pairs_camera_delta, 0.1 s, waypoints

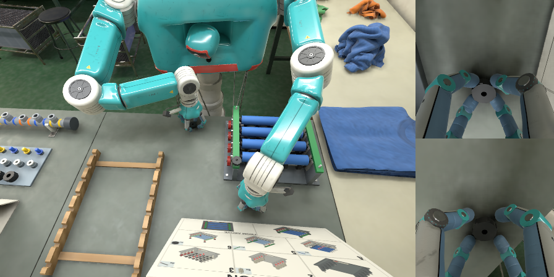R -59 -56 817, 3 56 83, 33 -79 52, 38, tips 0 -26 123, 25 0 123, 0 25 123, -26 0 123. L 128 194 639, 2 56 82, 65 62 -44, 25, tips 0 18 123, 18 0 123, 0 -20 123, -17 0 123. Base. Camera 1417, -3 -56 -83

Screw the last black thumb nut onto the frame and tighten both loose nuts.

R: position x=+0 y=+0 z=-1 rotation rx=-0.4 ry=-0.1 rz=+0.5 grip=-1 thumb thumb_x=+0 thumb_y=-1 thumb_z=+0 index index_x=-1 index_y=+0 index_z=+0 middle middle_x=+0 middle_y=-1 middle_z=-1 ring ring_x=+0 ring_y=+0 ring_z=+0 | L: position x=+37 y=-39 z=-35 rotation rx=-0.4 ry=-8.2 rz=-11.3 grip=-15 thumb thumb_x=+0 thumb_y=-14 thumb_z=-6 index index_x=-19 index_y=+0 index_z=-10 middle middle_x=+0 middle_y=+20 middle_z=-10 ring ring_x=+20 ring_y=+0 ring_z=-11 | base forward=+0 left=+0 turn_left=+0.0
